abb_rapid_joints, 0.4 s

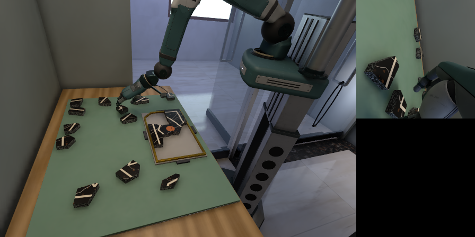R joints -19 60 107 -38 -46, 623 183 68, 48 -29 -83, 58 81 6, 36, tips 15 12 125, 15 82 126, 6 43 74. Torso joints 808. Base. Camera 261 866 515, 13 -82 -56, -97 -23 11
MoveAbsJ [-19.3,60.1,106.5,-38.0,-45.8], vmax, fine, tool0;
g_MoveTo 35.5;
Set_thumb [15.1,11.9,124.5];
Set_index [15.3,81.6,125.7];
Set_middle [6.0,43.2,74.1];
Set_torso [808.3];
Set_base [0.0,0.0,0.0];

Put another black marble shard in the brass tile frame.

MoveAbsJ [-18.3,64.4,100.5,-36.0,-52.6], vmax, fine, tool0;
g_MoveTo 35.8;
Set_thumb [15.2,11.5,124.6];
Set_index [15.3,81.8,125.7];
Set_middle [6.0,43.5,73.8];
